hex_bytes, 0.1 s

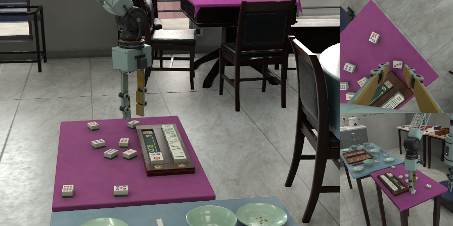R -132 671 1887, 0 100 -1, 67 1 74, 55. Base. Camera 736, 0 34 94, 100 0 0

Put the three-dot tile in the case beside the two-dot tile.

812805813800800800B0A800800800
